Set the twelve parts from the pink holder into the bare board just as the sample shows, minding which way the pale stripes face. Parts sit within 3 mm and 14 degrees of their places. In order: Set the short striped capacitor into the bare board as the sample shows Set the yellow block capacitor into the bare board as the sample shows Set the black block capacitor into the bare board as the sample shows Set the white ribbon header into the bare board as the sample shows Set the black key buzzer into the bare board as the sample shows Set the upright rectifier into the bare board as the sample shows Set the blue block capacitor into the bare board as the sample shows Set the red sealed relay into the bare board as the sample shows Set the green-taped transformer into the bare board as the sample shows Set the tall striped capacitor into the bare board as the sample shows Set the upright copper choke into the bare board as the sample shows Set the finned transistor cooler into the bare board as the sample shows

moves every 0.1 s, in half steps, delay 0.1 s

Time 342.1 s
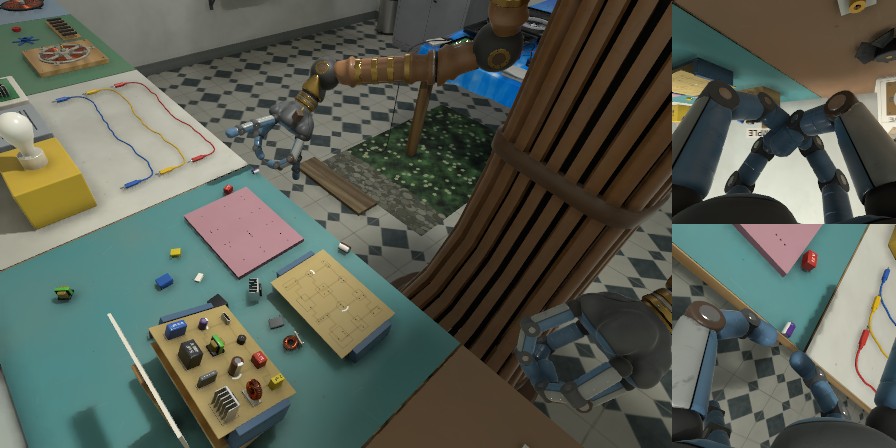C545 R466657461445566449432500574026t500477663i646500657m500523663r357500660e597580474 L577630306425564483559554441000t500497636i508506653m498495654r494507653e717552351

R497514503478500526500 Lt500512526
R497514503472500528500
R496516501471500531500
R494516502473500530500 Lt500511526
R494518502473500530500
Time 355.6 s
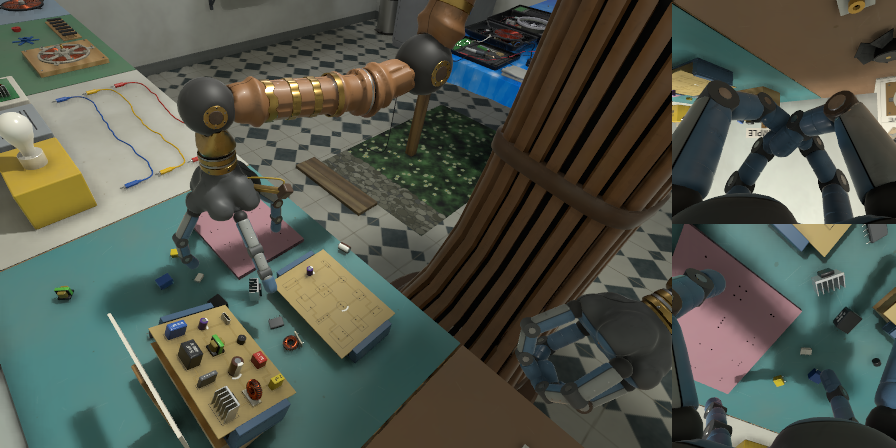C545 R460644377502600497417500445150t500413679i646500657m500582679r360500663e544576429 L577630306425564483559554441000t500496636i508506653m498495653r494507653e717552351

R388520522503536503500t500507500m500488500e462480479
R402522519504532505500t500508500m500488500 Lt500511526
R420522516504526505500t500508500m500488500 Lt500511526
R440518511501520504500t500508500m500488500 Lt500511527
R459514505501512504500t500510500m500488500 Lt500511526
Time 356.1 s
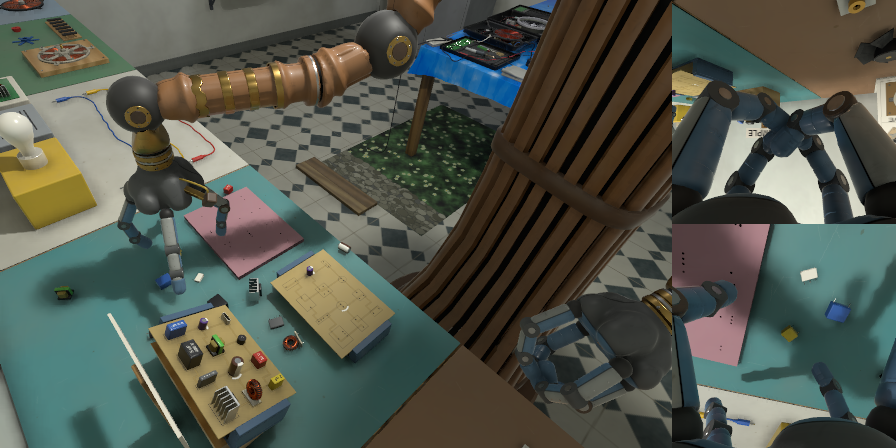C545 R434647384501600500403501474119t500425679i646500657m500563679r360500663e524564419 L577630306425564483559554441000t500497635i508506653m498494653r494507653e717552351

Rt500512500m500488500
Rt500512500m500488500
R495508498t500512500m500488500 Lt500511527
Rt500512500m500488500 Lt500511526
Rt500512500m500487500
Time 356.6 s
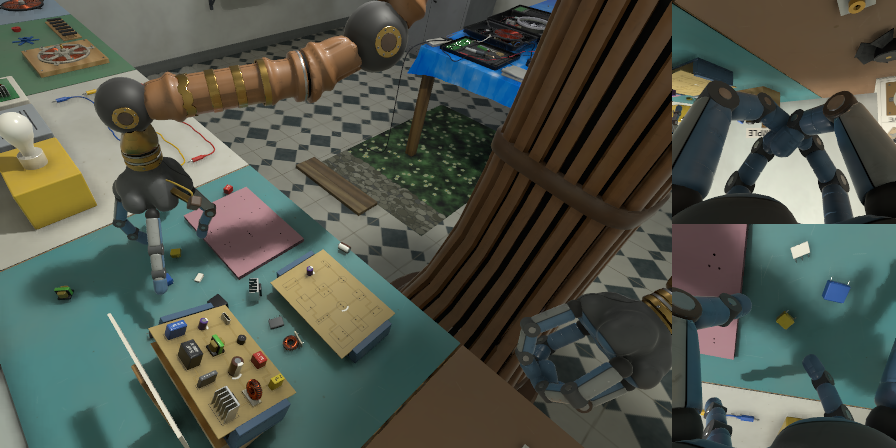C545 R429648385500600500402500479083t500443679i646500657m500545679r360500663e520562418 L577630306425564483559554441000t500497635i508506653m498494653r494507653e717552351

Rt500512500m500487500
Rt500512500m500487500 Lt500511527
Rt500512500m500494499 Lt500511526
Rt500512500m500495499 Lt500512526
Rt500512500
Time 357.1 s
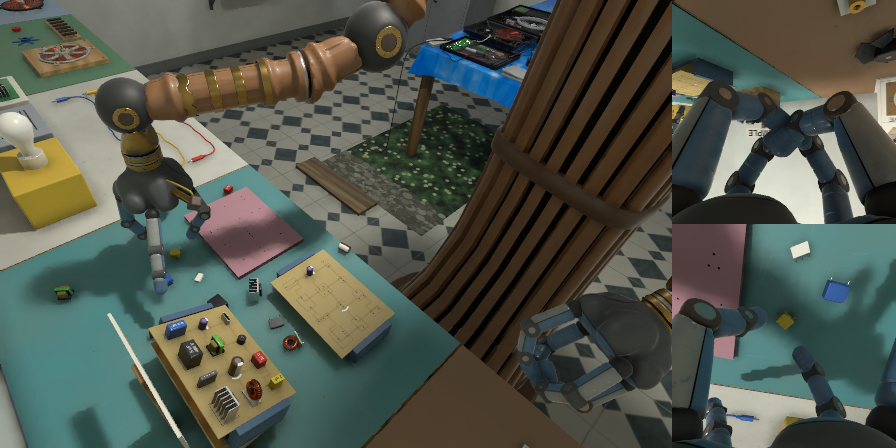C545 R429648385499600500402499479045t500463679i646500657m500527679r360500663e520562418 L577630306425564483559554441000t500497636i508506653m498494653r494507653e717552351

Rt500504498i498500502m500489496r495500496 Lt500512527
Rt500501500i500500501m500499500r494500495
Rt500503499m500498499
R493512498t500500501m500505502
R490534497499502498500t500501500m500499500
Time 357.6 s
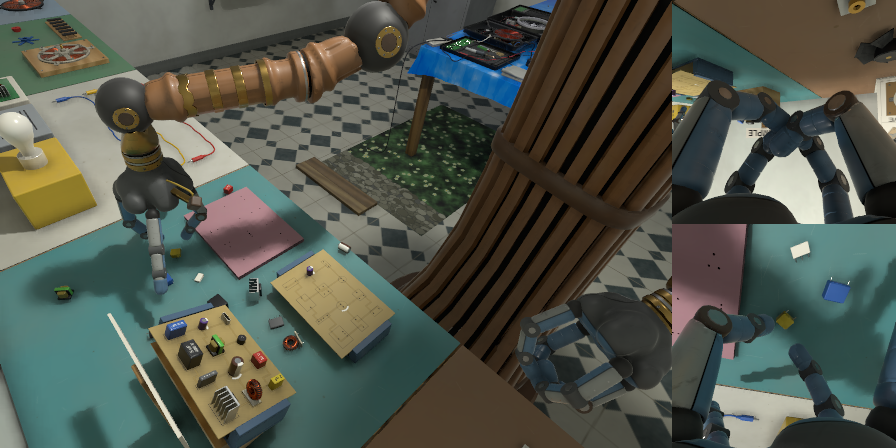C545 R429648384499600500402499479030t500473678i646500658m500522677r355500659e520562418 L577630306425564483559554441000t500496636i508506653m498495653r494508653e717552351

R490556497499504498500t500506497i498500502m500490495r502500502 Lt500511526
R490560497t500501500i501500499m500499500r500500499 Lt500511526
R492550497t500500501i502500498m500505502 Lt500511527
R492530497r498500498 Lt500511526
Lt500511527
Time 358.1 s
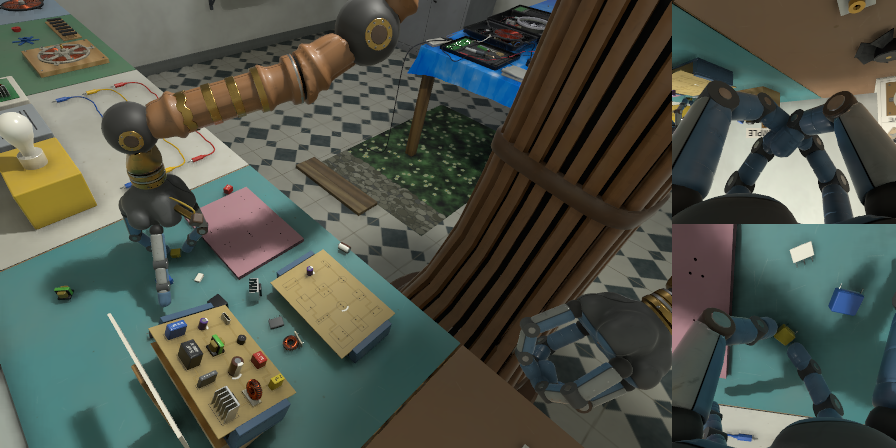C545 R429659384500600500402500481026t500475678i644500660m500521677r356500659e516559418 L577630306425564483559554441000t500497635i508506653m498494653r494507653e717552351

Ri503500497 Lt500511526
Lt500511527
Rt500502500i502500498m500498500 Lt500511526
Rt500505500m500496500 Lt500511527
Rm500496500 Lt500511526
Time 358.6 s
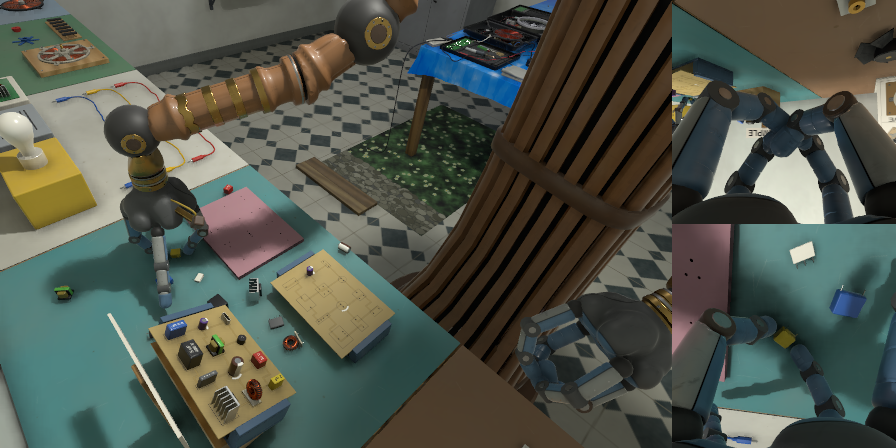C545 R429659384500600500402500481030t500475679i643500660m500525679r354500657e516559418 L577630306425564483559554441000t500497635i508506653m498494653r494507653e717552351

Rt500505500m500495500 Lt500512527
Rt500505500m500495500 Lt500512526
Rt500505500m500495500
Rt500501500m500499500
Rt500503498i502500498m500495497r502500502 Lt500512527
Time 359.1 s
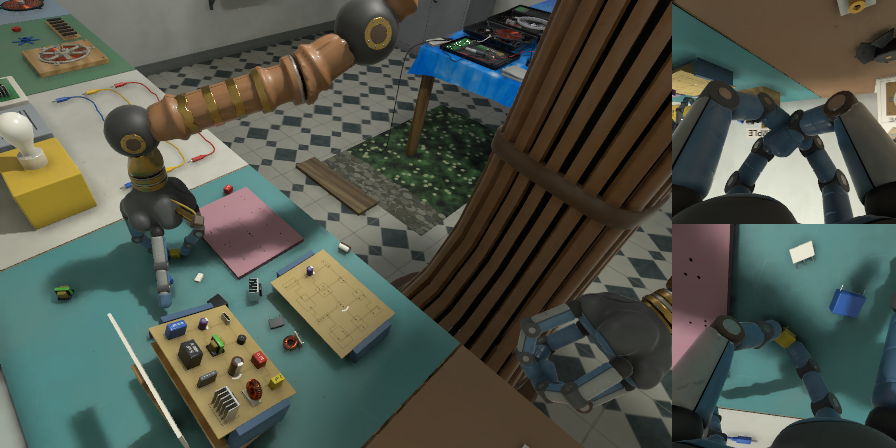C545 R429659384500600500402500481017t500482680i643500660m500519680r354500657e516559418 L577630306425564483559554441000t500497636i508506653m498495653r494508653e717552351

Rt500506496i498500501m500490494r507500506
Rt500508495i494500505m500488493r507500506
Ri493500506r508500506
Ri494500504r508500506
Ri495500503r508500506 Lt500511527
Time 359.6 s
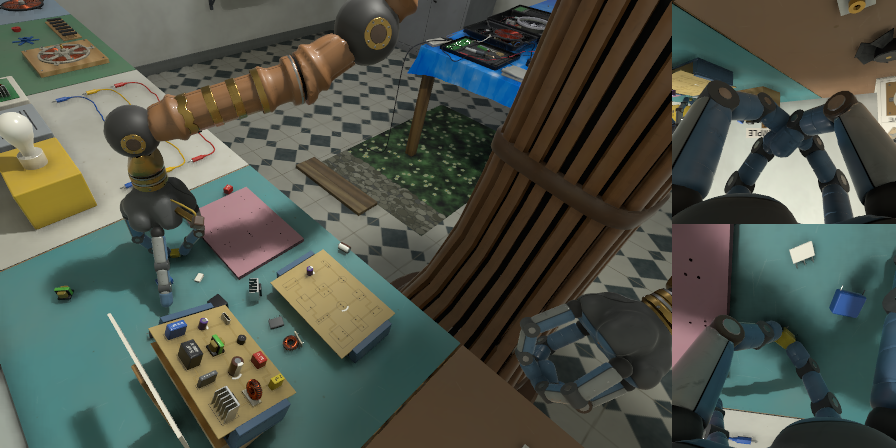C545 R429659384500600500402500481015t500483678i635500667m500518678r363500664e516559418 L577630306425564483559554441000t500497635i508506653m498495653r494507653e717552351

Ri495500503r508500505 Lt500511527
Ri493500504r508500505 Lt500511526
R492508497i492500505r508500505 Lt500511527
R492502497i493500504r508500505 Lt500511526
R494494502500502500500i495500503r507500504 Lt500511527
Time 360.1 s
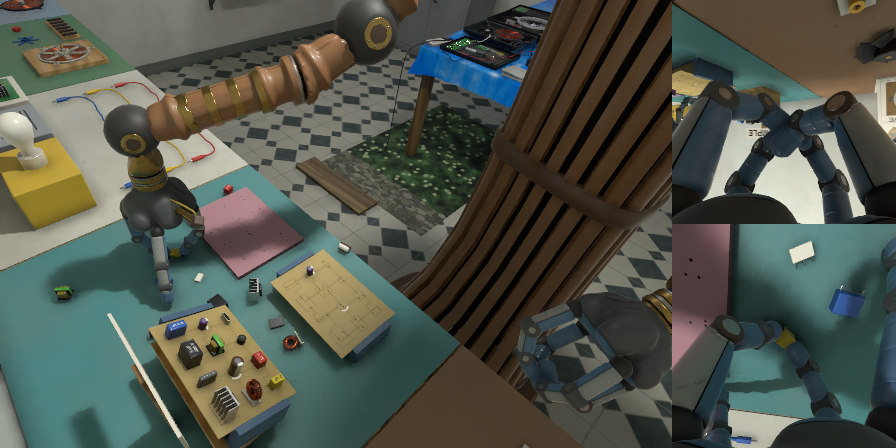C545 R429659384500600500402500481015t500483678i624500673m500518678r375500673e516559418 L577630306425564483559554441000t500497635i508506653m498494653r494507653e717552351

R504484520500510500500 Lt500511526
R515478544499518498500 Lt500511527
R528478573499528498500 Lt500511526
R535480596500538500500r502500501 Lt500511527
R541486606501544497500 Lt500511526
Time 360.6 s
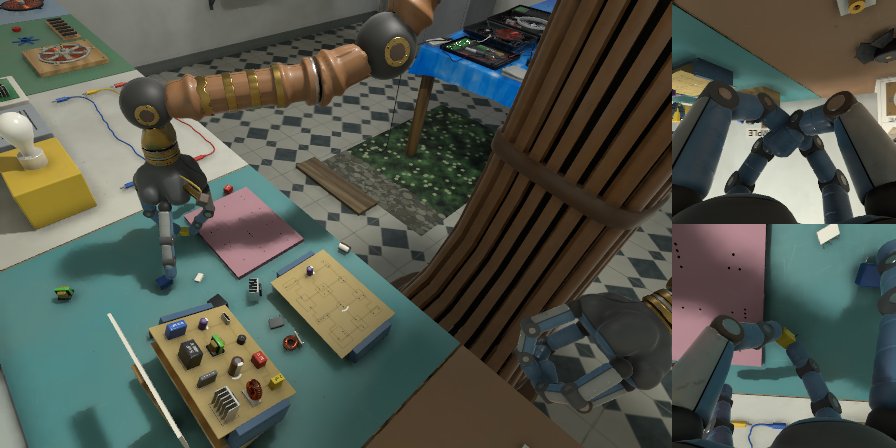C545 R434652397499600499400499498015t500483678i621500676m500518678r380500676e526567423 L577630306425564483559554441000t500497635i508506653m498494653r494507653e717552351

R543494610501544497500 Lt500512527
R542500612501544497500 Lt500512526
R544506612501544497500
R544512612501546497500 Lt500512527
R544516612501546497500
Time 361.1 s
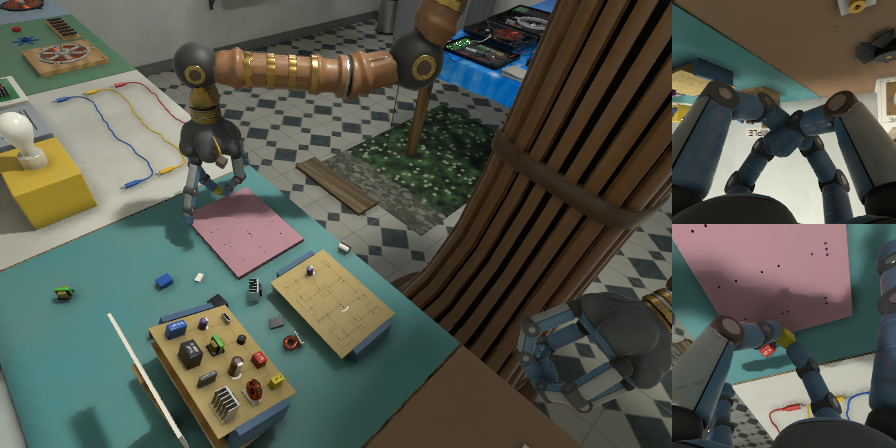C545 R447649427499600499408500539015t500483678i620500676m500518678r382500676e544578438 L577630306425564483559554441000t500497636i508506653m498495653r494508653e717552351

R542522608501542497500
R539528601502540499500
R533532586502536499500
R526532567501528497500 Lt500511527
R514534542501516497500 Lt500511526
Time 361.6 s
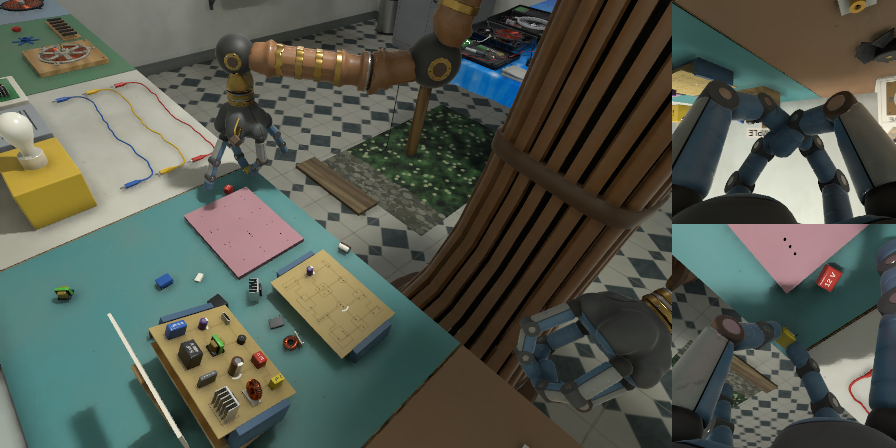C545 R458655454500600499429500570015t500483678i620500676m500518678r382500676e557582451 L577630306425564483559554441000t500497635i508506653m498494653r494507653e717552351

R504534520502506499500 Lt500511527
R500522506 Lt500511526
R499510503 Lt500511527
Lt500511526
Lt500511527
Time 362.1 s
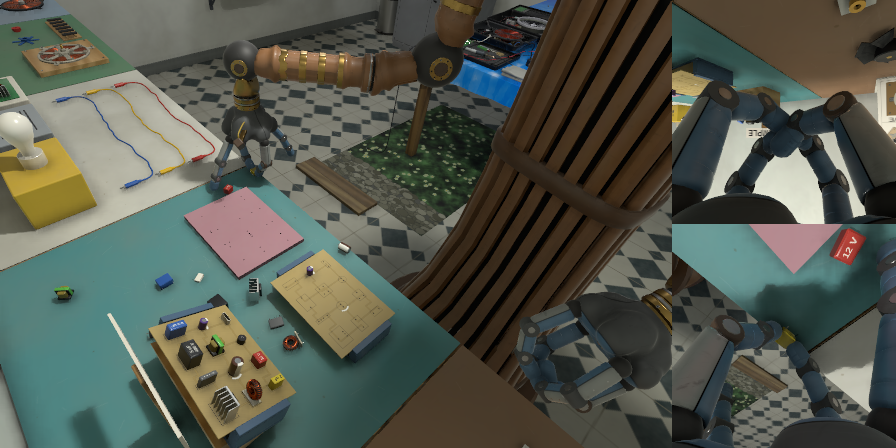C545 R460659458501600500433500574015t500483678i620500676m500518678r382500676e559582453 L577630306425564483559554441000t500497635i508506653m498494653r494507653e717552351

R496504500500502500500t500506497m500492496 Lt500511526
Rt500502499m500497499 Lt500511527
Rt500499500m500501500 Lt500511526
Rt500499500m500501500 Lt500512527
Rt500498499m500502499 Lt500512526
Rt500498499m500502499
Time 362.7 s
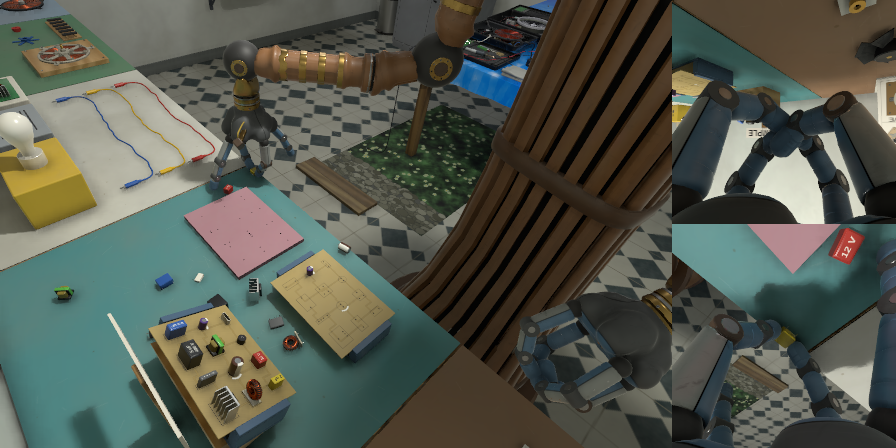C545 R460659458500600500433500574018t500481679i620500676m500519679r382500676e559582453 L577630306425564483559554441000t500497636i508506653m498494653r494507653e717552351

Rt500494500i505500497m500506500r495500497
Rt500494501i514500491r485500491 Lt500512527
Ri515500491r483500490
Ri515500490r484500489
R498506501498500501500t500499500i512500490m500501500r487500490
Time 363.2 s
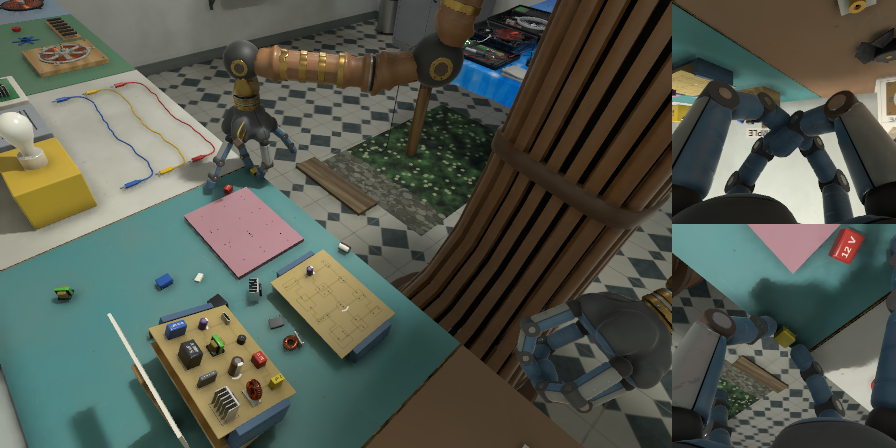C545 R460659458500600500433500574031t500475679i632500669m500525678r369500669e559582453 L577630306425564483559554441000t500496636i508506652m498495653r494508653e717552351

R499502503492500507500i508500493r490500492
R500500506487500516500i506500495 Lt500511527
R504498509483500522500 Lt500511526
R506498510476500527500r499500499 Lt500511527
R509498512472500528500 Lt500511526
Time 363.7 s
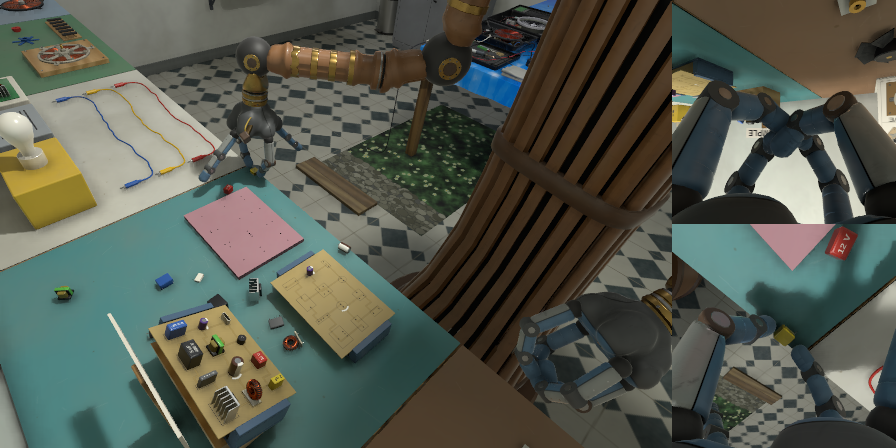C545 R460658459490599491433500574032t500474679i646500658m500526678r355500658e566583459 L577630306425564483559554441000t500497635i508506652m498494653r494507653e717552351

R511500511473500530500 Lt500511527
R513504510471500531500e611484575 Lt500511526
R514506509471500531500r498500498 Lt500511527
R513504510471500531500i500500499 Lt500511526
R513506510473500530500 Lt500511527
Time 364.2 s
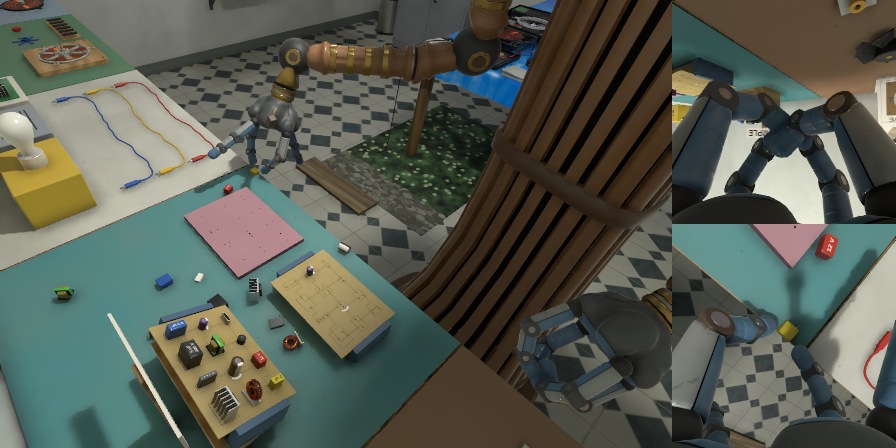C545 R463657461465588467433500574033t500474679i646500658m500526678r356500659e586582473 L577630306425564483559554441000t500497635i508506652m498494653r494507653e717552351

R513506510478500526500i502500498 Lt500511526
R510506509481500523500 Lt500512527
R507506506485500517500
R504506505490502513500
R501506504494502507500
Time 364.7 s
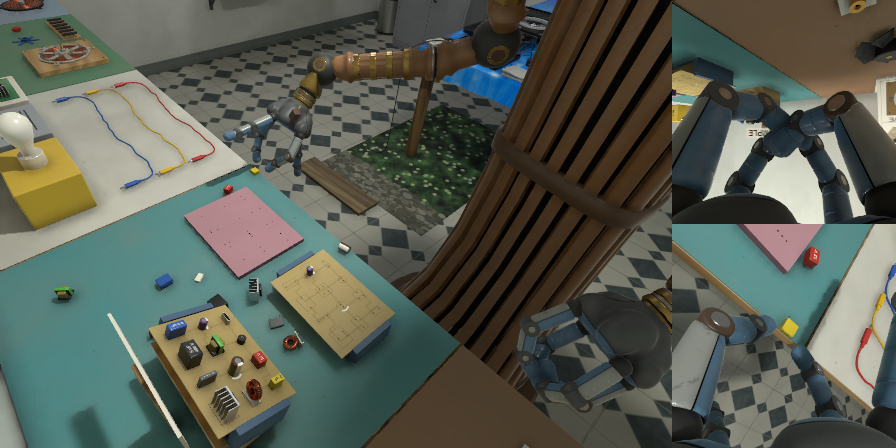C545 R466657462447570452433500574033t500474679i644500659m500526678r356500660e597579478 L577630306425564483559554441000t500497635i508506652m498494653r494507653e717552351

Lt500512527
R497504499
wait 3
Lt500512527
R500502500 Lt500511526
Lt500511527
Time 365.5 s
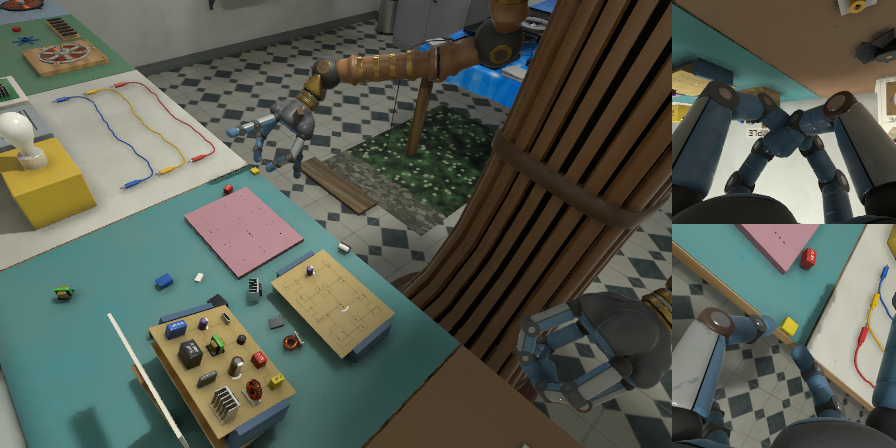C545 R467657463445567450433500574033t500474679i644500659m500526678r356500660e598579478 L577630306425564483559554441000t500497635i508506652m498494653r494507653e717552351

Lt500511526
Lt500511527
Lt500511526
R497506499493498505500 Lt500511527
R496510500486498514500 Lt500511526
R497516503481500523500 Lt500511527
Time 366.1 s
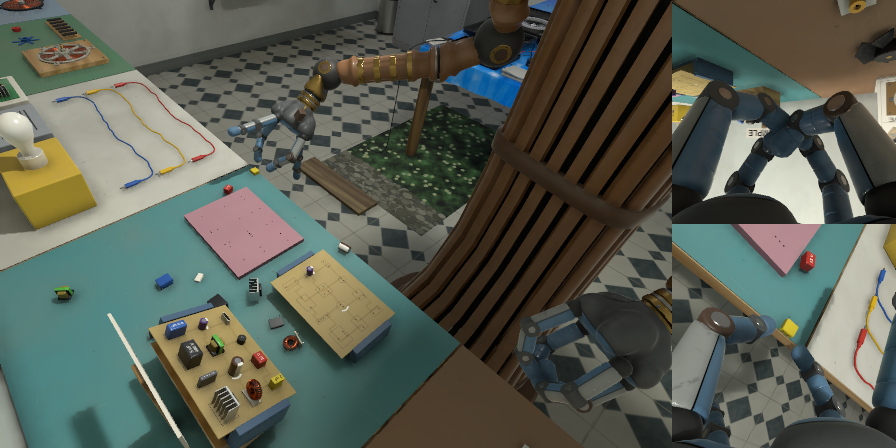C545 R467657462443563447432501574033t500474679i644500659m500526678r356500660e598579478 L577630306425564483559554441000t500497635i508506652m498494653r494507653e717552351

R497518503474500527500 Lt500511526
R497518503471500531500 Lt500512527
R495518504473500530500
R495516504473500530500
R494516502473500530500
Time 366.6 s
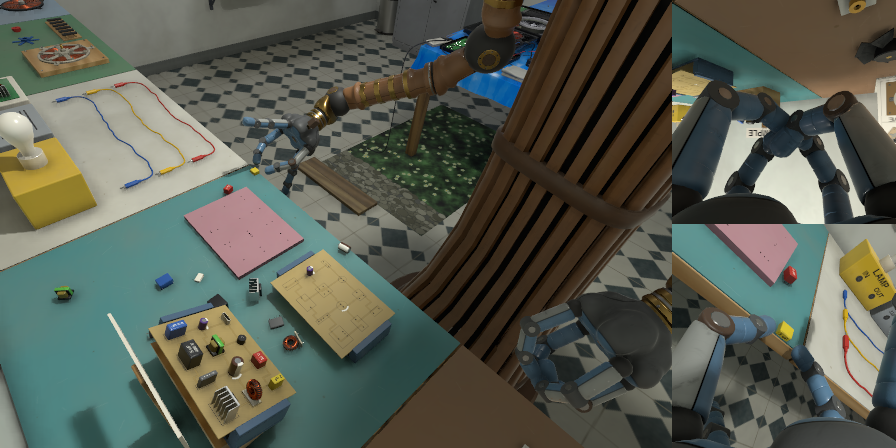C545 R466659462431532435432501573033t500474679i645500659m500526678r356500660e592581473 L577630306425564483559554441000t500497635i508506652m498494653r494507653e717552351

R493518503477500528500 Lt500512527
R491518504481500523500
R490516497485500517500
R484514487489500511500
R479514485
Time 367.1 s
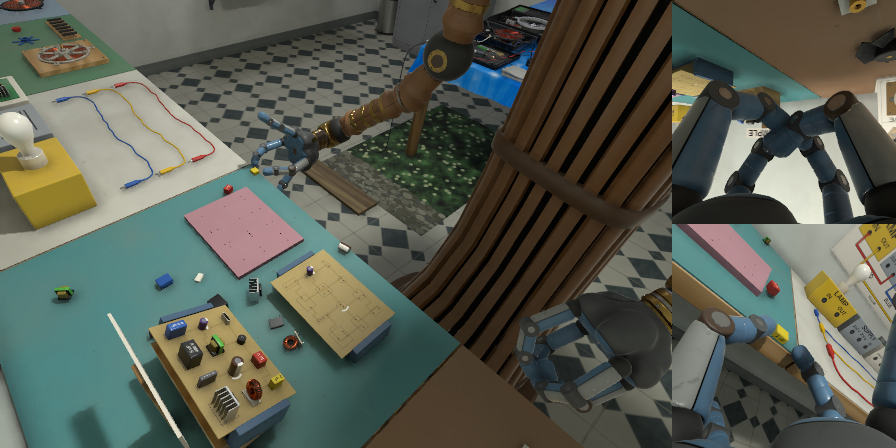C545 R464661462426501433433500574033t500474679i645500659m500526678r356500660e567583464 L577630306425564483559554441000t500497635i508506652m498495653r494507653e717552351

R483514489 Lt500512527
Lt500511526
R498510501500498500500 Lt500511527
Lt500511526
Lt500511527
